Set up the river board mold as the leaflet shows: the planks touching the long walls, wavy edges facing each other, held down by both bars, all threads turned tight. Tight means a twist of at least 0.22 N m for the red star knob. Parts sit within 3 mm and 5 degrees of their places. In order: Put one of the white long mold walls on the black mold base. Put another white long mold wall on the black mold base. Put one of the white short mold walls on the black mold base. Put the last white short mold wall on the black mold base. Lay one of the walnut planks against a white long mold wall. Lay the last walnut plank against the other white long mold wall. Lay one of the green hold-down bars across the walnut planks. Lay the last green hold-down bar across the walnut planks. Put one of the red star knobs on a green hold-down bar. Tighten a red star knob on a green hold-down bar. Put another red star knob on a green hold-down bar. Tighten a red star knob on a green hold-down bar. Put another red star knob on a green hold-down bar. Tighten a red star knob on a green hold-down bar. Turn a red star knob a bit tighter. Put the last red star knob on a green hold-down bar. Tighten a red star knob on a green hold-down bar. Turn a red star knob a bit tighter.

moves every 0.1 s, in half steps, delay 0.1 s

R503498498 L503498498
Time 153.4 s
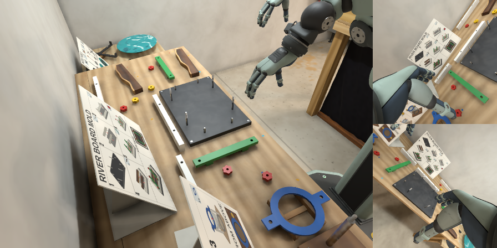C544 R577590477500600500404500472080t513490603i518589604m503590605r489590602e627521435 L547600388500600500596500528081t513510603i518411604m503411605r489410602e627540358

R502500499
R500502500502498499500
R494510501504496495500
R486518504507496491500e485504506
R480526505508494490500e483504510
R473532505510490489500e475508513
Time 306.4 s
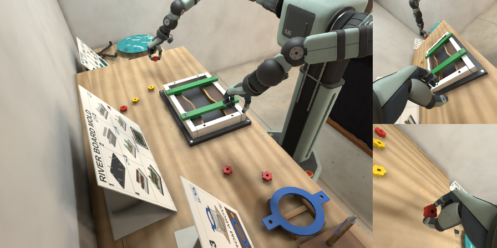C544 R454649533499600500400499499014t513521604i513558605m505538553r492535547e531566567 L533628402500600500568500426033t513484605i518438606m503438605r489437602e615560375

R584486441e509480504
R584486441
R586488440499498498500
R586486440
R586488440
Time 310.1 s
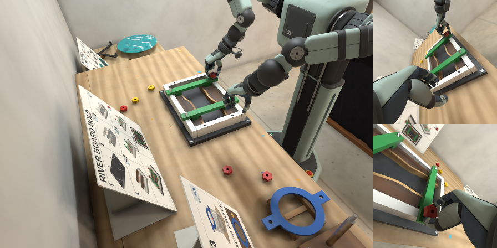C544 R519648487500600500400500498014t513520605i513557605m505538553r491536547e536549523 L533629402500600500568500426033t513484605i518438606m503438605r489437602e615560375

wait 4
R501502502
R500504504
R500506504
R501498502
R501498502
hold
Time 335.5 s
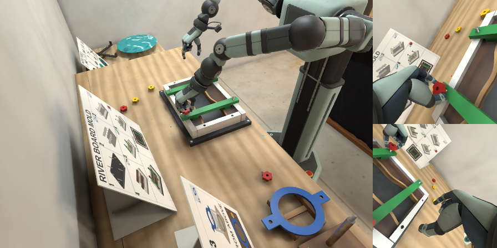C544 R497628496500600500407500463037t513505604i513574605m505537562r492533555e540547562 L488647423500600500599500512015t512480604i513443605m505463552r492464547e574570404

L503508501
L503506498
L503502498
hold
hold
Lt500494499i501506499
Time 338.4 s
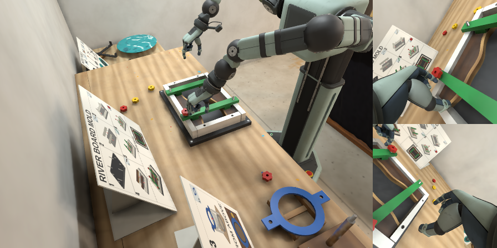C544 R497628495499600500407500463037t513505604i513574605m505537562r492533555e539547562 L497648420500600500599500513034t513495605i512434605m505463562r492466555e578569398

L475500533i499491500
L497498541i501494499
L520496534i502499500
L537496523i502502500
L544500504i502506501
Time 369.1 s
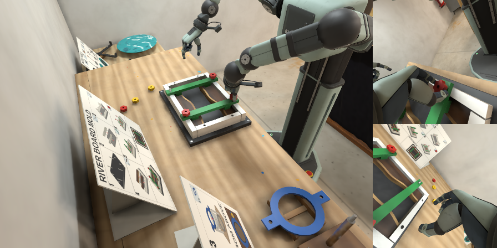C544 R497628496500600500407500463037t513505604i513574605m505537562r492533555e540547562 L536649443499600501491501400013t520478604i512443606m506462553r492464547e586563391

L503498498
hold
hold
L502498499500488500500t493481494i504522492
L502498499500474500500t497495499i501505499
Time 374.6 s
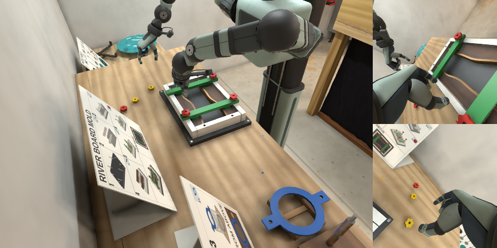C544 R449628492500600500407500463037t513505604i513574605m505537562r492533555e492547558 L488635439500600501524501403028t513489605i512433606m505464562r492466555e548558382

L502498499500494500500
L501500495500488500500
L503498494500480500500
L504498491500474500500
L504498491500470500500
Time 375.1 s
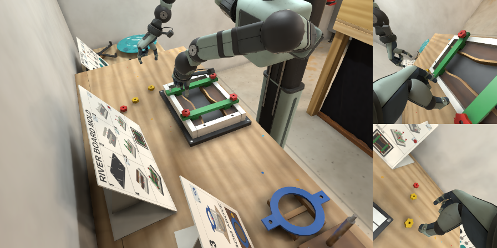C544 R449628492500600500407500463037t513505604i513574605m505537562r492533555e492547558 L488635438500600501537501407028t513489605i512433606m505464562r492466555e550558380

L503498489500468500500
L503498489500466500500
L503498489500464500500
L503498489500464500500
L503496489500464500500
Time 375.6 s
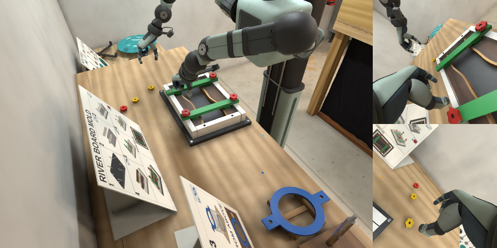C544 R449628492500600500407500463037t513505604i513574605m505537562r492533555e492547558 L488635435500600501565501424028t513489605i512433606m505464562r492466555e555557377

L503498489500464500500
L503498489499466498500
L503498489499466498500e505498497
L503498489498464501500
L503498489500464500500
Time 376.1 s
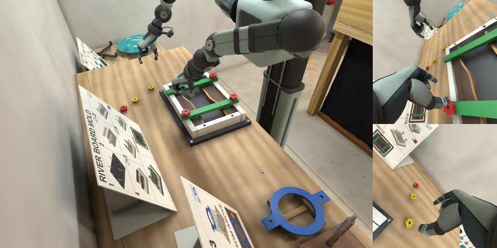C544 R449628492500600500407500463037t513505604i513574605m505537562r492533555e492547558 L488635432500600501586501449028t513489605i512433606m505464562r492466555e557556377

L503496489500464500500
L503498489500466500500
L503498489498466501500
L503498489498464501500
L503496489500464500500
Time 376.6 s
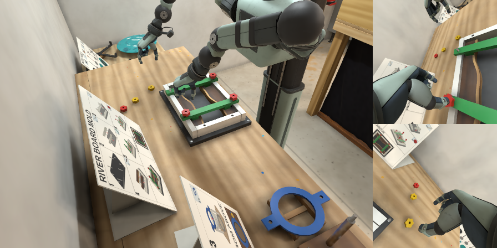C544 R449628492500600500407500463037t513505604i513574605m505537562r492533555e492547558 L488634428499600500598501480028t513489605i512433606m505464562r492466555e556552380

L503498489500466500500
L501498490500466500500
L501498490500464500500
L504500491499464498500
L504502491499468498500e474490527
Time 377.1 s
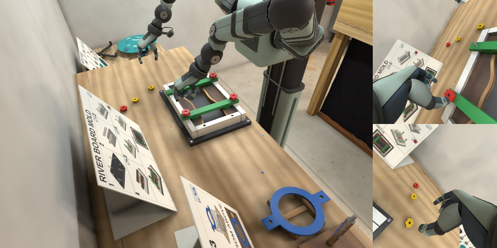C544 R449628492500600500407500463037t513505604i513574605m505537562r492533555e492547558 L489634425500600500599500513028t513489605i512433606m505464562r492466555e552547387

L502506492500474500500
L503512494500480500500
L504518495498486501500
L503516498
L502512499500498500500
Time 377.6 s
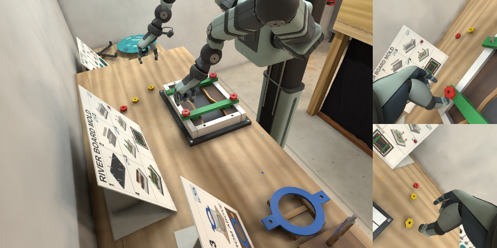C544 R449628492500600500407500463037t513505604i513574605m505537562r492533555e492547558 L489638424500600500596500529028t513489605i512433606m505464562r492466555e546547391

L503506501
L503504501
hold
hold
hold
L502512499
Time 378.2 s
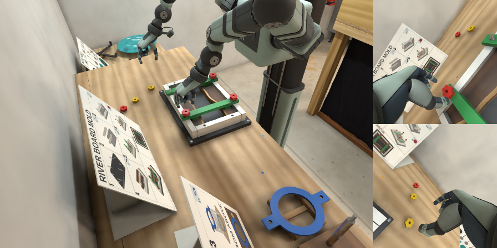C544 R449628492500600500407500463037t513505604i513574605m505537562r492533555e492547558 L489639424500600500596500529028t513489605i512433606m505464562r492466555e546547391

L501526497500498500500
L501536497
L499536498t500498500i500502500
L500528500t500495499i501505499
L503520501t500498500i500502500
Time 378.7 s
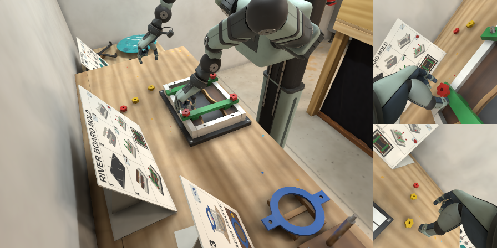C544 R449628492500600500407500463037t513505604i513574605m505537562r492533555e492547558 L488647423500600500595500530027t513488605i512434606m505464562r492466555e541552392

L504510500
Li500499500
hold
Lt500499500i500504500
Lt500495500i500505500
Li500506500
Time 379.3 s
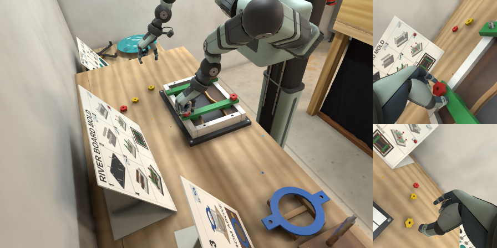C544 R449628492500600500407500463037t513505604i513574605m505537562r492533555e492547558 L488649423500600500595500530023t513486605i513437606m505464562r492466555e540553391

Lt500495500i500506500
Lt500495500i500506500
Lt500495500i500501500
L503500501t500496499i500507498
Lt501485496i502518495m500500498r500500499
Lt502475491i504528489m500500497r500500497
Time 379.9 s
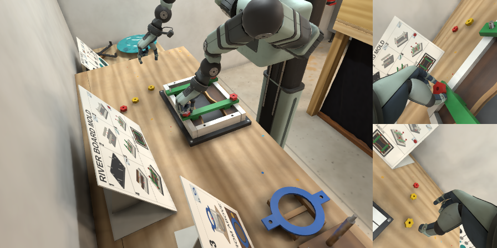C544 R449628492500600500407500463037t513505604i513574605m505537562r492533555e492547558 L488649423500600500595500530014t513480605i512443606m505464562r492466555e540553391

Lt503471489i506530487
Lt503471489i505530487m500500497
Lr500500498
Lm500500497r500500498
Lr500500498
hold
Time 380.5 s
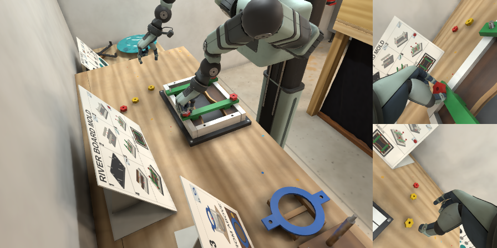C544 R449628492500600500407500463037t513505604i513574605m505537562r492533555e492547558 L488649423500600500595500530013t513479604i512443605m505464556r492466551e540553391

L502498499500506500500m500500498r500500498
L503500501500532500500
L503500501500560500500
L503500501500576500500m500499498r500499499e569544420
L503500501500580500500
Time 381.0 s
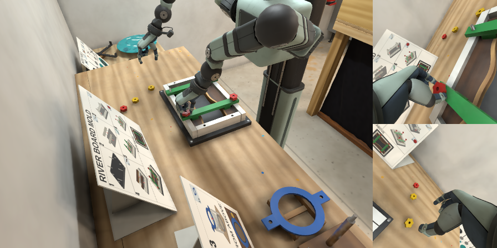C544 R449628492500600500407500463037t513505604i513574605m505537562r492533555e492547558 L488649423500600500600500494013t514479605i512443605m505463554r492466548e550558380

L503500501500580500500
L503500501500580500500
L503500501500580500500t499472489r500499499
L503500501500580500500
L503500501500578500500
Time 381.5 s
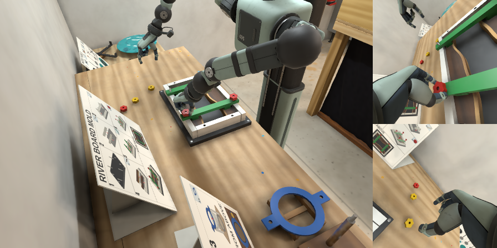C544 R449628492500600500407500463037t513505604i513574605m505537562r492533555e492547558 L488649423500600500570500428013t516479604i512443605m505463553r492465547e556563374

L503500501500578500500
L503500501500578500500
L503500501500580500500e447498536
L503500501500580500500t497472489i506530486r499499500
L503500501500580500500
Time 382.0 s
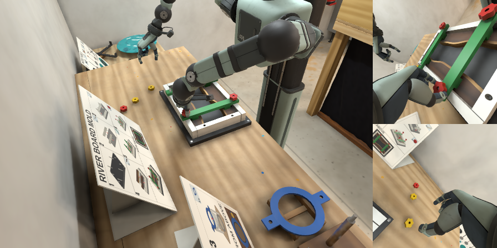C544 R449628492500600500407500463037t513505604i513574605m505537562r492533555e492547558 L488649423500600500504500400013t516479604i512443606m505463553r492464547e544562382

L503500501500578500500
L503498501500574500500
L503498501500558500500
L503498501500538500500
L503498498500528500500t494472489
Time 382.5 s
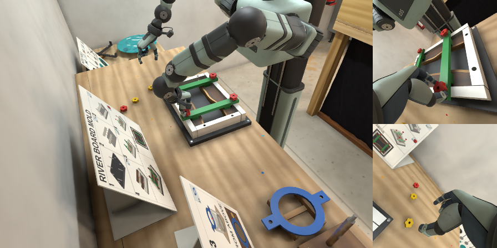C544 R449628492500600500407500463037t513505604i513574605m505537562r492533555e492547558 L488649424500600500450500414013t518479604i512444605m505463553r491464547e532559397

L503498498498528501500
L503498498498528501500t492472489i506531486
L503500498500526500500
L503500498500526500500
L503498498500496500500
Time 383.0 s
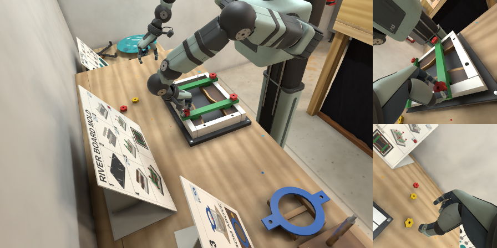C544 R449628492500600500407500463037t513505604i513574605m505537562r492533555e492547558 L488649424500600500431500428013t518478604i512443605m505463553r491464547e528558405

Lt491472489
L503500498
hold
hold
L502498499500514500500t492472488
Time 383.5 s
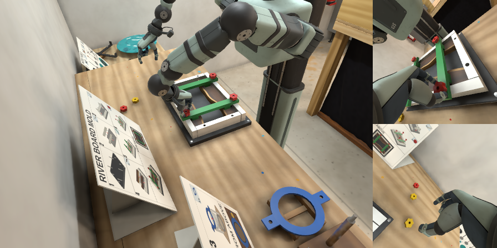C544 R449628492500600500407500463037t513505604i513574605m505537562r492533555e492547558 L488649423500600500436500423013t516479604i512443606m505463553r491464547e529559402

L502498499500528500500
L503500501500534500500
L503498501500494500500t491473489i506532485
hold
hold
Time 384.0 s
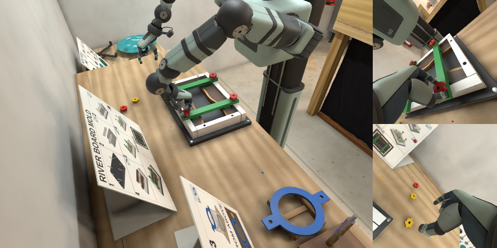C544 R449628492500600500407500463037t513505604i513574605m505537562r492533555e492547558 L488649423501600500432501427013t515479604i512443606m505463553r491464547e528558404

hold
hold
L501498502500514500500t492472489
L503498501500526500500
L501498502500532500500
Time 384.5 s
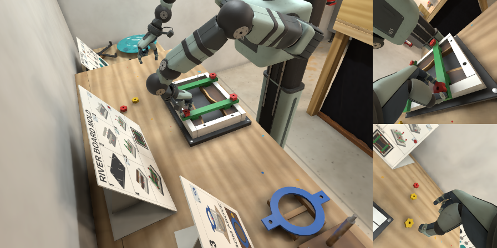C544 R449628492500600500407500463037t513505604i513574605m505537562r492533555e492547558 L488649423501600500426501433013t515479604i512443606m505463553r491464547e527558407

L503498501500492500500
Lt490472488
hold
hold
hold
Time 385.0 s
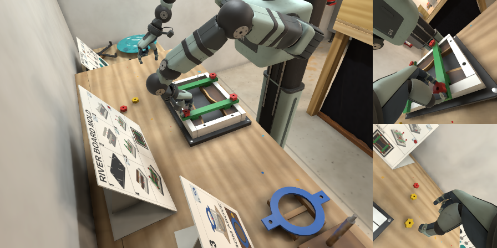C544 R449628492500600500407500463037t513505604i513574605m505537562r492533555e492547558 L489649423501600500429501430013t513479604i512443606m505463553r491464547e527558406

L501498502500490500500t496481494i504522492
L501498502500478500500t498495499i501505499
L501498502500474500500t500501500i500499500
L503500501500476500500
L503500501500484500500i500499500
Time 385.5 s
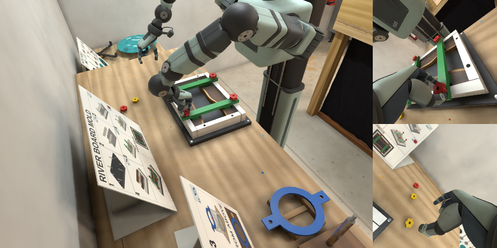C544 R449628492500600500407500463037t513505604i513574605m505537562r492533555e492547558 L488649423501600500442501418017t513481605i512441606m505463553r491464547e530559400

L503498501500490500500t500501500
Lt500503500i500497500
Lt500506500i500493500m500501503r500501503
Li500494500m500500505r501502505
Lt499503500i500497500m500500506r501502506
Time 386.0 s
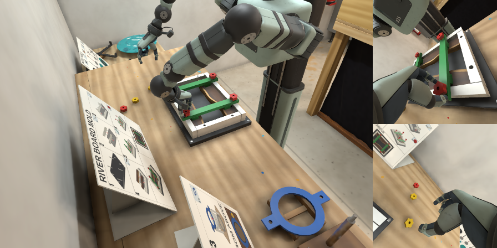C544 R449628492500600500407500463037t513505604i513574605m505537562r492533555e492547558 L488649424501600500446501416024t513486605i512435606m505463555r491465550e531559399

R502496499t500501500i500497500 L502496499m500500505r500501505
R501482497500498500500t500505500i500494500 L502478499t500499500m500500504
R496470493500494500500 L502456499500498500500t500499500m500500503r500500502
R483478480500486500500t500504500 L504438495500490500500
R469500467500478500500t500503500i500496500 L503432489500482500500
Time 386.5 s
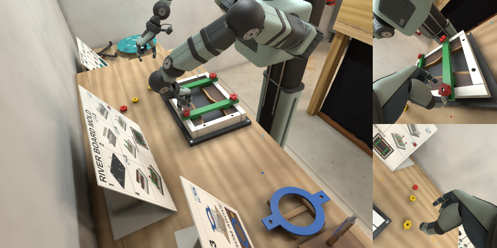C544 R447624490500600500409500459030t513509604i513568605m505537562r492533555e492546558 L488641423501600500448501414024t513486605i512435606m505463562r492466555e534554398

R459524454501470502500t500507500i500492500m500500499r500501499 L500448481500474500500
R452540450501464502500t500499500i500499500m500500501r500500501 L498470478500468500500
R451548448500462500500t500499500i500503500r500500501 L498484478500464500500
R452550450500464500500t500498500m500500501r500500501 L500490477500464500500
R453552449498464501500 L501492478500464500500
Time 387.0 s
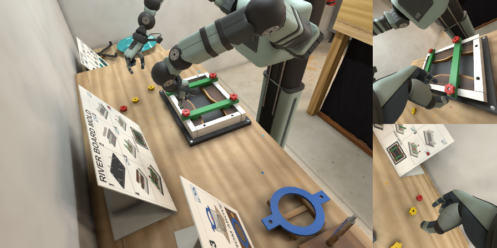C544 R434634477500600501426501432028t513511604i513567605m505537563r492534556e484555548 L488632417501600500475500403024t513486605i512435606m505463562r492466555e543552390

R453552449498464501500 L501494478500464500500e528512465
R452552450498464501500 L501494478500464500500e529514467
R453552449498464501500 L501494478500464500500
R459552454498466501500 L498494478498464501500
R463548461501472502500 L499494479498464501500
